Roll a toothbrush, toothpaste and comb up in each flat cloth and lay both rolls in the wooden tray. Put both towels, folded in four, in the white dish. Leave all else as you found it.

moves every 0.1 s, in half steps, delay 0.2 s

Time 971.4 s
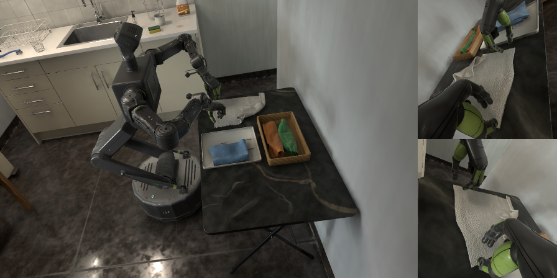C541 R475746568500600501567499574027t515526624i524568626m506568625r490540566l479539560e428694479 L469745620500600500429500571027t515475624i523432625m506432625r490460566l478461560e431694711

R501520501 L513520504
R500518500 L506518503
R497516500 L501516501
R497512500 L500512500
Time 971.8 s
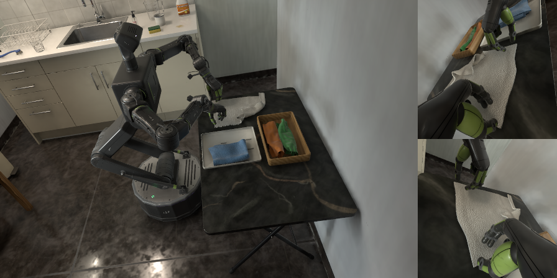C541 R475750569500600501567499574027t515526624i524568626m506568625r490540566l479539560e428696480 L472749621500600500429500571027t515475624i523432625m506432625r490460566l478461560e431696711

R499510501 L499510501
R500508500 L497508500
hold
hold
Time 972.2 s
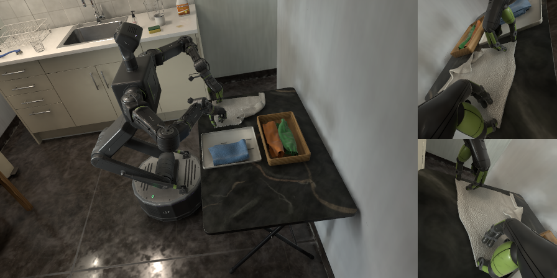C541 R475753569500600501567499574027t515526624i524567625m506568625r490540566l479539560e428697480 L473752621500600500429500571027t515475624i523432625m506432625r490460566l478461560e431697711

hold
Rt500506500i500495500m500496500 Lt500495500i500505500m500504500
hold
Ri500495500m500495500 Lt500495500m500504500
Rt500503499m500499499 Lm500501500
Rt501509498i499495499m500496499r500500498l500500498 Lt501491498i500504499m500504499r500500498l501499498
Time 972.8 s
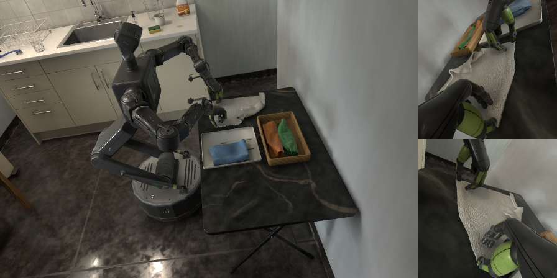C541 R475753569501600501567499574019t515530625i524564625m506564625r490540566l479539560e428697480 L473752621501600500429500571020t515471624i523436625m506436625r490460566l478461560e431698711

Rt501514496i499493498m500494498r500500497l501500497 Lt501486496i499507498m500507498r500500497
Rt501514496i499493498m500493498 Lt501485495i499508497l501500497
Rt501508497r500500497l501501497 Lt501491497i499506498m500505498r500500497l501500497
Rt500501500i500497499m500499500r500500497 Lt500498499i500503499m500502499r500500497
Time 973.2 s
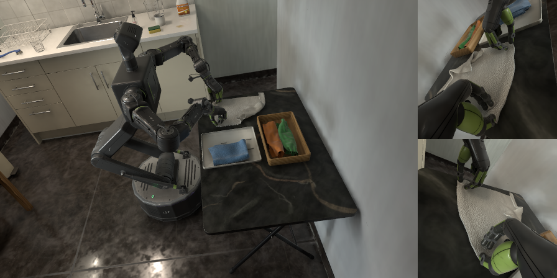C541 R475753569500600501567499574005t516540622i523559625m506560624r490540564l479539558e428697480 L473752621501600500429500571005t516461622i523440624m506440624r490460564l479460558e431698711

Rt499496502i500499500m500501501l500500498 Lt500500501i500502500m500501500r500500497l500500498
Rt500500501i500497499m500499500r500500497l500500498 Lt500496499i500504500m499503499r500500497l500500498
Rt500505499i499495499m500497500l500500498 Lt501494498i499505499m499504499l500500498
Rt501507498i499494499m500496499r500501497l500501498 Lt501493497i499506498m500505498r500499497l500499498
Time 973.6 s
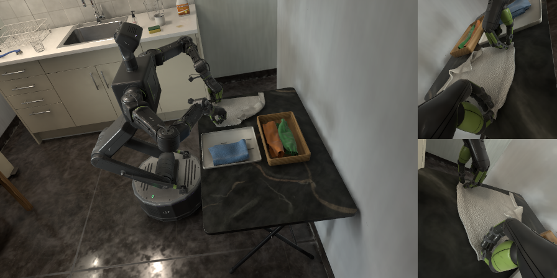C541 R475754569500600501567499574000t516543621i523558624m506557623r490540561l479540555e428697480 L473753621500600500429500571003t516459622i523442624m506441624r490460561l479461555e431698711

Ri499494499l500501498 Ll500499498
Rt500504498m500497499r500501498l500501498 L499500501
Rt500504498i499494498m500497499 Li499505499r499499499l500499499
Rr499501499l500501499 Lm499505499r499499499l500499499
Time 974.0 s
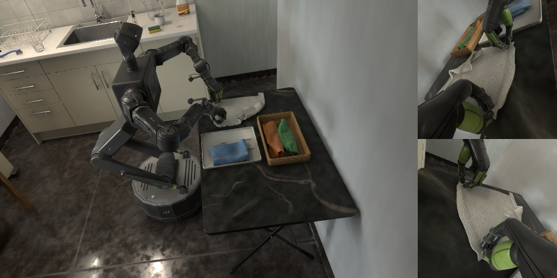C541 R475754569500600501567499574000t516547621i523555625m506554623r490541557l478541552e428697480 L473753621500600500429500571001t516459622i523443624m507442624r491459558l479460552e431698711

hold
Rr499501499 Lt501492497r500499499l500499499
Rr500501499 Li500506498m500505498
Lr500498499
hold
Rr500501500 Lt500491497
R497496500 L499496501
R497492500 L499490499m499505498
R497486500 L499486499
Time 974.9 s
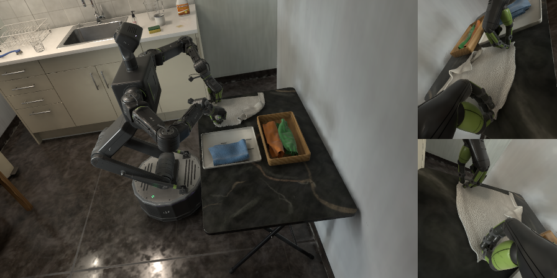C541 R475754569500600501567499574000t516547620i523555625m506554623r490543556l478542551e428697480 L473752621500600500429500571001t516459622i524443625m507443624r490457556l478458551e431697711

R500480500 L497482497m499506498e503482500
R499478501t499494504i501498501m500500503r500497510l501497509 L499478499e501484501
R497476500 L499476499e503488497
R497474500t499496503i500497501m500498502 L499476499
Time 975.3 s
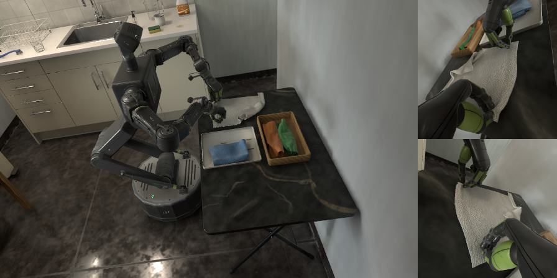C541 R475751569500600501567499574000t516546621i523554624m506554623r490543556l478542551e428696480 L473750621501600500429500571000t516459622i524444625m506443625r490457556l478458551e432695711

R497472500t500498501i499499500m500499500l500500502 L499472499
R497472500t501507498i499495498m500496498r500500499l500500499 L499470499
R497482500t501513495i498493497m499493497r500500497l500500497
R497492500t502515494i498492497m499493496l501500497 L499492501
